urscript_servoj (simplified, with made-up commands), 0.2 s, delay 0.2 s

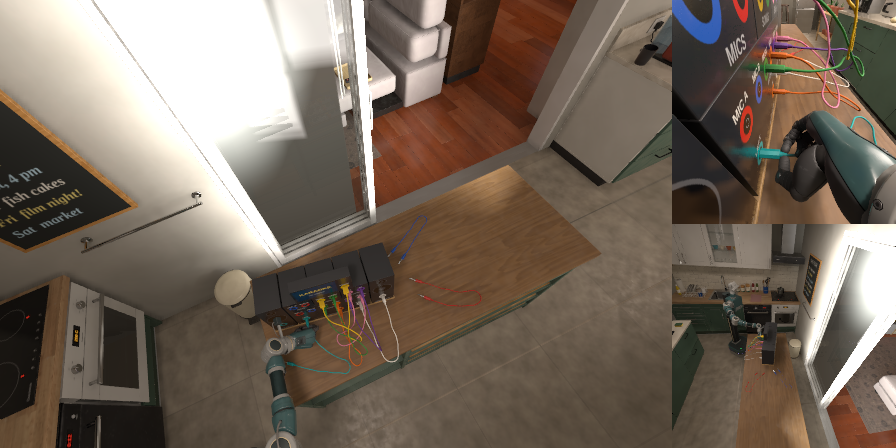R joints 80 29 -96 63 -143 70 -41, 772 -232 898, 54 14 -83, 22 -98 -2, 0, tips 15 35 106, 20 51 105, 7 44 64, -10 42 57, -22 41 52. Torso joints 686. Base. Camera 530 -597 2213, 49 23 -84, 22 -97 -14
servoj([1.3953, 0.5121, -1.6713, 1.0953, -2.4874, 1.2156, -0.7165])
rq_move(255)
set_thumb([0.015, 0.035, 0.106])
set_index([0.020, 0.051, 0.105])
set_middle([0.007, 0.044, 0.064])
set_ring([-0.010, 0.042, 0.057])
set_little([-0.022, 0.041, 0.052])
set_torso([0.686])
set_base([0.000, 0.000, 0.0000])

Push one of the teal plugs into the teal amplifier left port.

servoj([1.4123, 0.5415, -1.6676, 1.1503, -2.4829, 1.2404, -0.7148])
rq_move(213)
set_thumb([0.017, 0.026, 0.107])
set_index([0.017, 0.068, 0.108])
set_middle([0.007, 0.043, 0.074])
set_ring([-0.010, 0.041, 0.065])
set_little([-0.021, 0.040, 0.058])
set_base([0.000, 0.000, 0.0019])
